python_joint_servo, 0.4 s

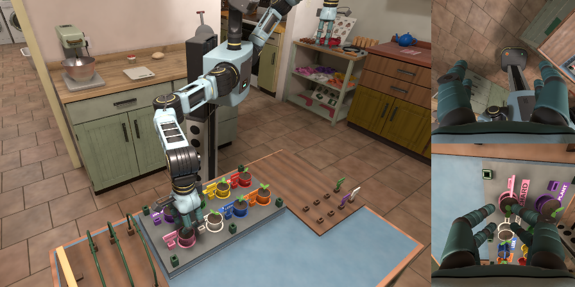R joints 99 113 -92 65 -96 94 -17, 168 -748 140, 0 0 -100, -85 52 0, 25, tips 19 -20 131, 19 21 131, -19 20 131, -19 -20 131. L joints 158 30 -127 81 -37 106 -51, 415 186 464, 0 0 -100, 0 -100 0, 112, tips 19 66 131, 19 -66 131, -19 -66 131, -19 66 131. Torso joints 688. Base. Camera 422 -1180 753, -30 77 -57, 93 37 1
right.servo_j([1.730, 1.977, -1.607, 1.130, -1.681, 1.642, -0.302])
right.gripper.move(0.025)
right.move_thumb(0.019, -0.020, 0.131)
right.move_index(0.019, 0.021, 0.131)
right.move_middle(-0.019, 0.020, 0.131)
right.move_ring(-0.019, -0.020, 0.131)
left.servo_j([2.755, 0.523, -2.216, 1.406, -0.645, 1.847, -0.896])
left.gripper.move(0.112)
left.move_thumb(0.019, 0.066, 0.131)
left.move_index(0.019, -0.066, 0.131)
left.move_middle(-0.019, -0.066, 0.131)
left.move_ring(-0.019, 0.066, 0.131)
torso.move(0.688)
base.move(0.000, 0.000, 0.000)

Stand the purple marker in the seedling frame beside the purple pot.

right.servo_j([1.718, 1.909, -1.638, 1.419, -1.631, 1.637, 0.073])
right.move_thumb(0.019, -0.021, 0.131)
right.move_middle(-0.019, 0.021, 0.131)
right.move_ring(-0.019, -0.021, 0.131)
left.servo_j([2.755, 0.523, -2.216, 1.408, -0.645, 1.846, -0.895])
